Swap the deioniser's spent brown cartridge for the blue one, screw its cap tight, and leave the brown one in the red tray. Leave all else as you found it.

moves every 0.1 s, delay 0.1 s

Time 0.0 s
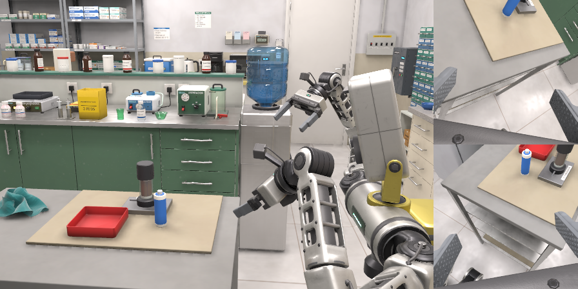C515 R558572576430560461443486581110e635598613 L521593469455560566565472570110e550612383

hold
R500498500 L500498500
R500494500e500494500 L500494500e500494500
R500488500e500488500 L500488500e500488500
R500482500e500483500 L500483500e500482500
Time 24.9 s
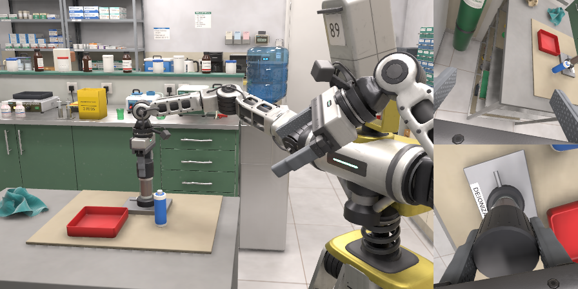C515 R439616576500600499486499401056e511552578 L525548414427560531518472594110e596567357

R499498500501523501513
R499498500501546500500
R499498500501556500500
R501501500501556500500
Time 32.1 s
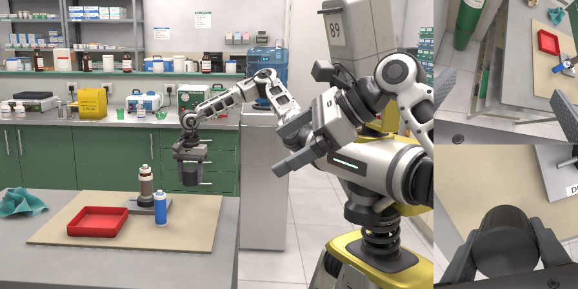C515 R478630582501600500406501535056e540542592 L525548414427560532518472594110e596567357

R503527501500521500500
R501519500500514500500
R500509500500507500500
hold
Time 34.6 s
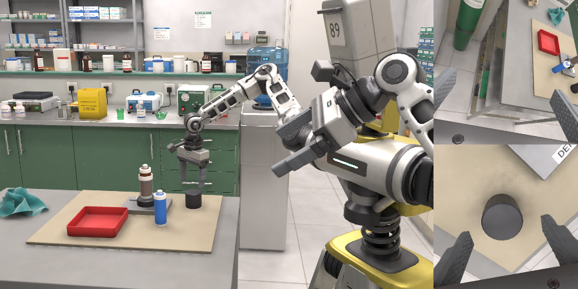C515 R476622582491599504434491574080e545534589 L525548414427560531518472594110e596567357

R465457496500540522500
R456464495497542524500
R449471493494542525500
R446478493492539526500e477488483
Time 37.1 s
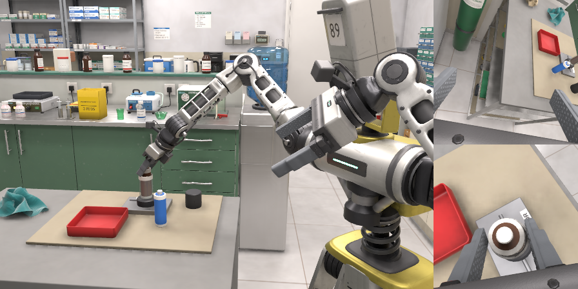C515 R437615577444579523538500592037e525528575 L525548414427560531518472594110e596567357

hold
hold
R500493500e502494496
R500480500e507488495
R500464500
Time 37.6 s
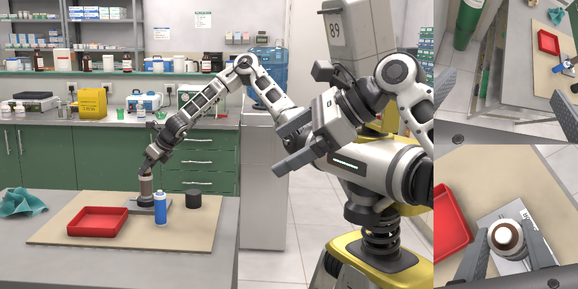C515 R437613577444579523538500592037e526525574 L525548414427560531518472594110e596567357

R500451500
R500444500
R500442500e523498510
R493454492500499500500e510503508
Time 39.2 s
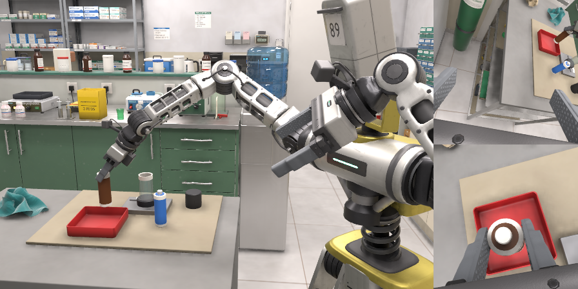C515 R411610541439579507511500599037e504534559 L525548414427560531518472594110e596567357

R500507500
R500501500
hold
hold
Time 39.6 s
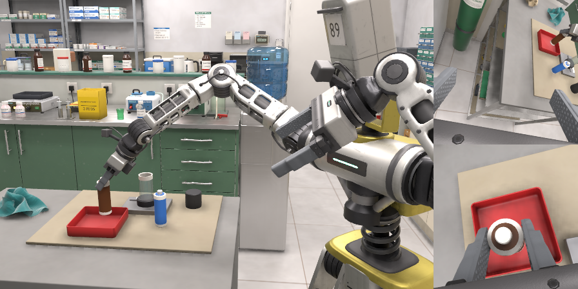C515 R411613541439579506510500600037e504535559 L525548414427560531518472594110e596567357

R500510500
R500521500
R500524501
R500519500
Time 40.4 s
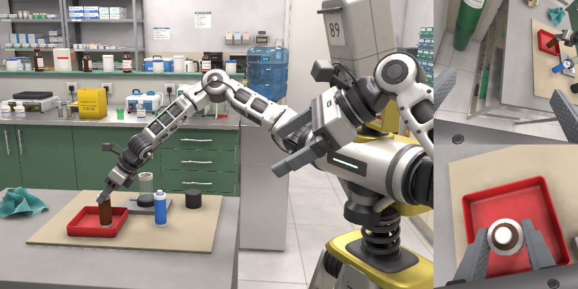C515 R411624541439579506510500600037e500538555 L525548414427560531518472594110e596567357

hold
R501501500500500500533
hold
hold
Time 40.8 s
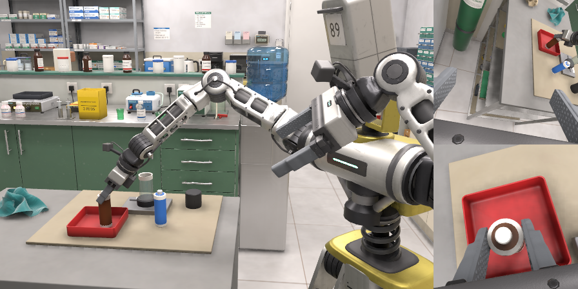C515 R411625541439579506510500600066e500538555 L525548414427560531518472594110e596567357

hold
R500498500
R500490500
R502481500
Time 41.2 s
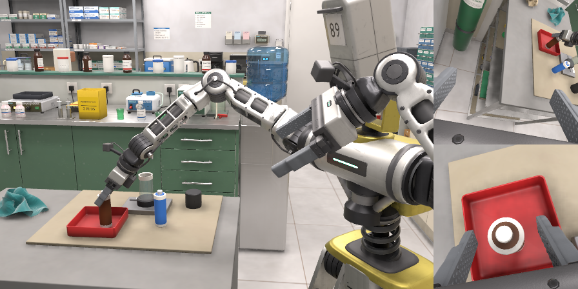C515 R411623541439579506510500600070e500538555 L525548414427560531518472594110e596567357

R512478501
R524479503500501499503
R536483504500502499500e526481519
R545487503500503499500e531481522
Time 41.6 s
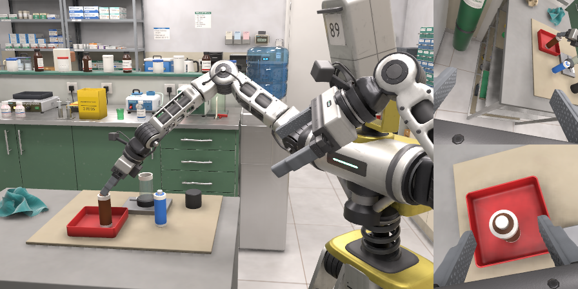C515 R420614542440579507511500599073e509530561 L525548414427560532518472594110e596567357

R551492504500503498500e532482520
R552494505500503498500e534489525
R551498504500503498500e532493524
R547501503e529492516
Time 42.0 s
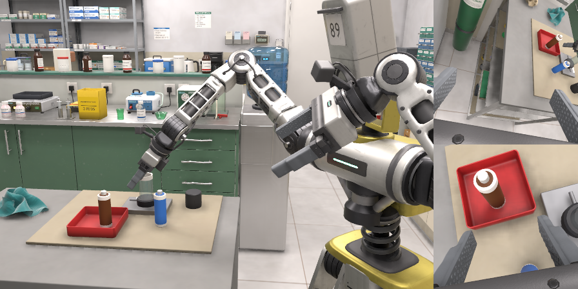C515 R442611543442581509515500599073e523525571 L525548414427560532518472594110e596567357

R538504503500502499500e522492508
R527505503
R514504502
R505502501500500499500
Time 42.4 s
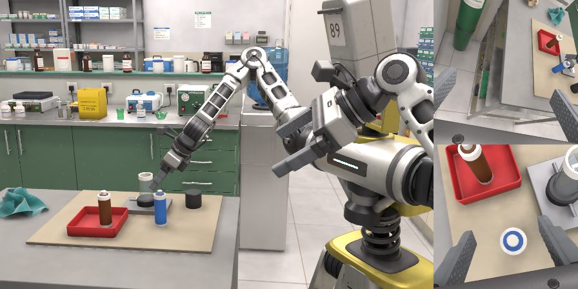C515 R454613544442581510517500599073e530523574 L525548414427560532518472594110e596567357

hold
hold
R499508501
R499517501
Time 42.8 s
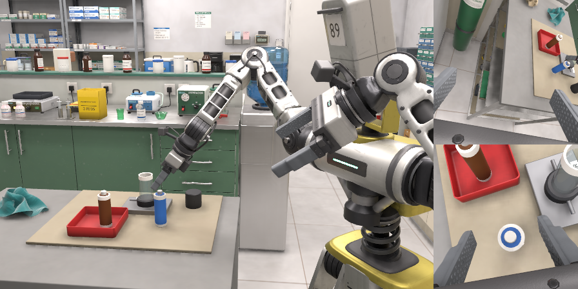C515 R454614544443581510516500599073e529524574 L526548414427560532518472594110e596567357

R500523501
R500523501e488517507
R500519500
R500514500500501500500
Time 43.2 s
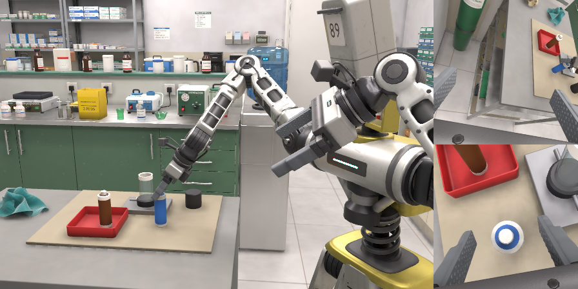C515 R454623545443581510517500599073e524531578 L525548414427560532518472594110e596567357

R500508500
hold
hold
hold
R500499500500500500460
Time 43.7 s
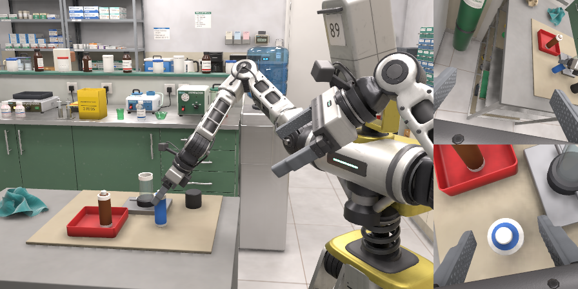C515 R454625545443581510517500598073e523533578 L525548414427560531518472594110e596567357

R500500500500500500460
R500500500500500500460
R500500500500500500463
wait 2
R500494500
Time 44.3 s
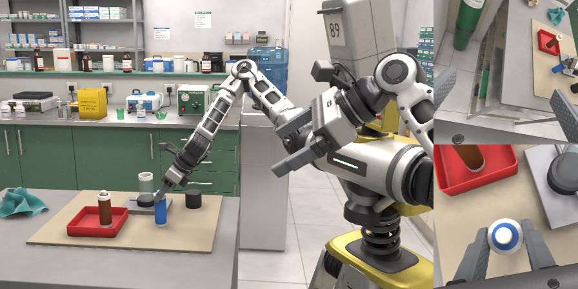C515 R454625545443581510517500598037e523533578 L525548414427560531518472594110e596567357

R500484500
R500470502500501500500e514473487
R499459504500503500500e521473490
R496453509500505500500e525482499
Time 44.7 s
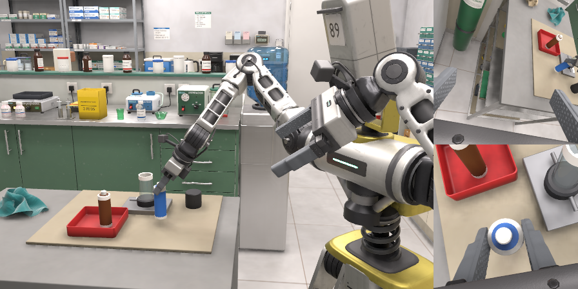C515 R454614546443581511519500598037e529524575 L525548414427560532518472594110e596567357

R492454514500505500500e524496509
R489457521500506500500e520499509
R487461526500506500500
R484467532501506500500
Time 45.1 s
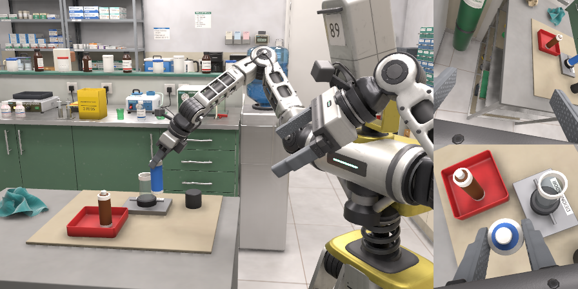C515 R449595554444582515527501596037e538523578 L525548414427560532518472594110e596567357

R481474537501506500500
R479483540500506500500
R479492540500505500500
R483501533500504501500
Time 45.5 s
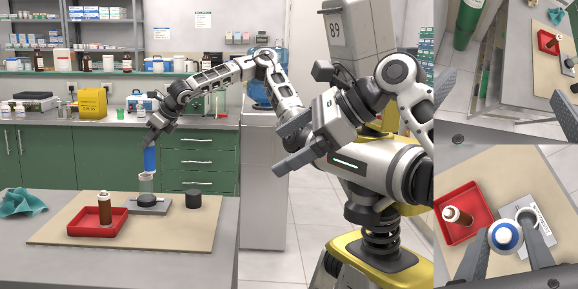C515 R441588570446582520535500594037e537526581 L525548414427560532518472594110e596567357

R488508523501503501500
R493509513
R497505505
R499500501500500500500
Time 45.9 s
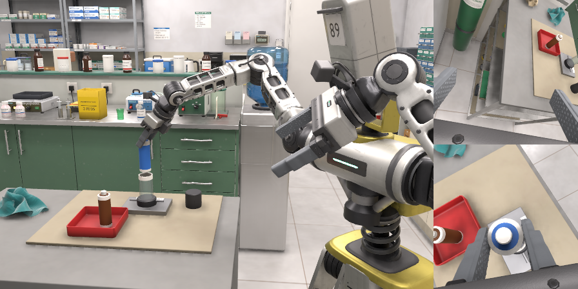C515 R437591577446581522538500593037e535528582 L525548414427560531518472594110e596567357

hold
hold
R500506500
R501511500
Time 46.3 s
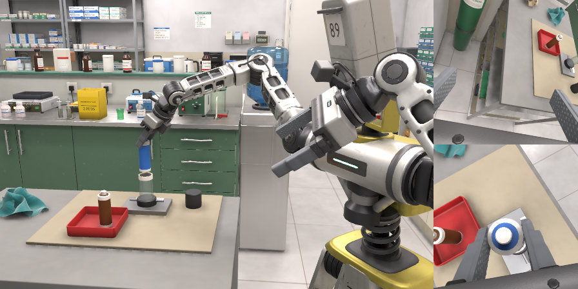C515 R437591577446581522538500593037e535529582 L525548414427560531518472594110e596567357

R501514500
R500514499
R500519499
R500526500
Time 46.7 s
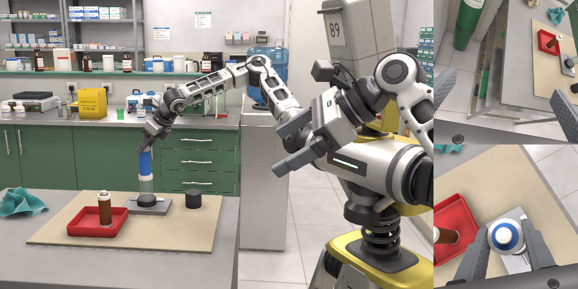C515 R437598577446581522538500593037e533530582 L525548414427560531518472594110e596567357

R500530500
R500531500
R501526500
R500519500
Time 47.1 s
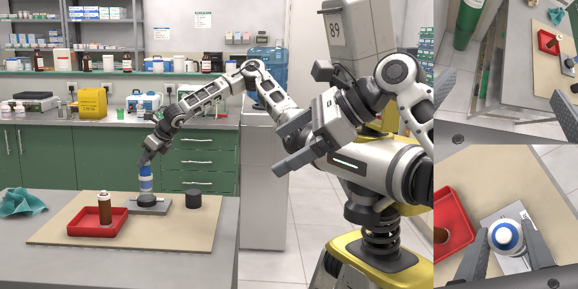C515 R437610577446582522538500593037e529534583 L525548414427560531518472594110e596567357

R500513500
R500509500
R501505500
hold
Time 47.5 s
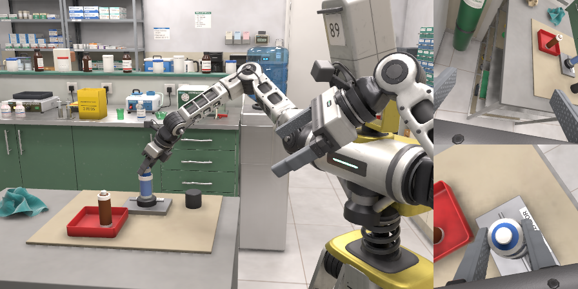C515 R437615577446581522538500593037e528536583 L525548414427560531518472594110e596567357

hold
hold
R500501500500500500533
hold
hold
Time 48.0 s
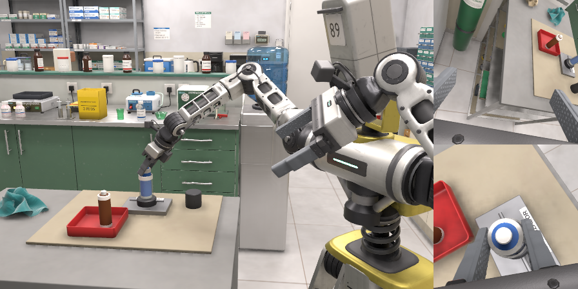C515 R437615577446581522538500593057e528536583 L525548414427560532518472594110e596567357

hold
R500498500
R500488500
R500477500
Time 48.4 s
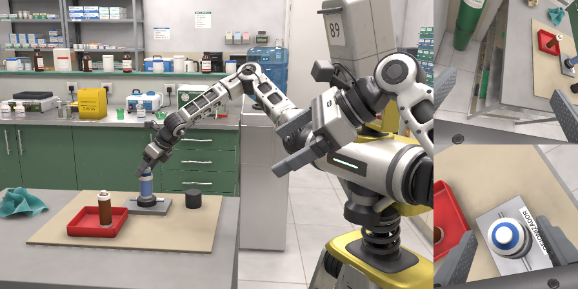C515 R437614577446581522538500593070e528535583 L525548414427560531518472594110e596567357

R501472500500499499500
R505474500501498498503
R516484503504492494500
R529494505506485489505
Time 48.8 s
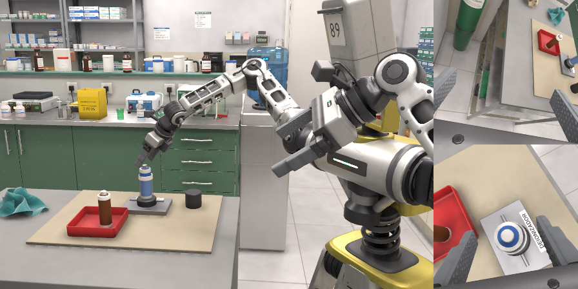C515 R439603577447582521535498594073e533531583 L525548414427560531518472594110e596567357

R541504506508476483500
R548510507510468479505
R551516507509462477500
R550522507507458476505
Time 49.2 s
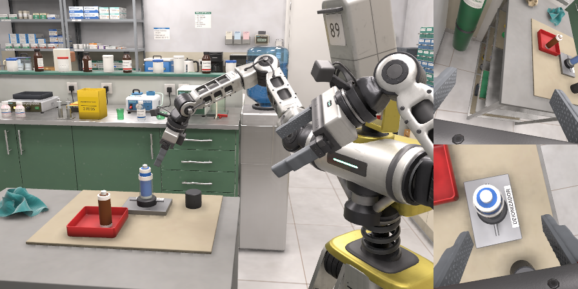C515 R457606579462591515495482598081e545530586 L525548414427560532518472594110e596567357

R546531506505456476500
R541537505503456478503
R531539503500461482500
R520538501498468486500
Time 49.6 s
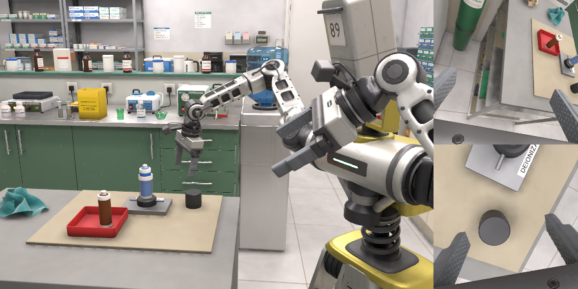C515 R475619582487599505434488574089e547536591 L525548414427560532518472594110e596567357

R510531501498478490500
R505522500499486493500
R502511500499493497500
R501504500
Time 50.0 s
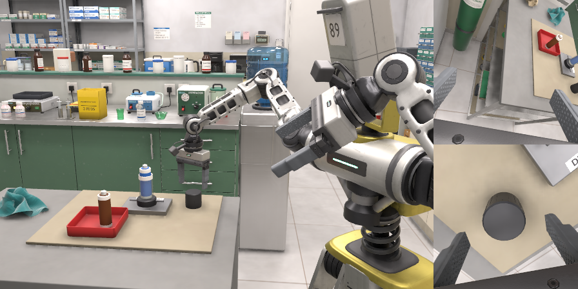C515 R479631582500600500414500551089e542542592 L525548414427560532518472594110e596567357

hold
hold
R500510500
R500521500
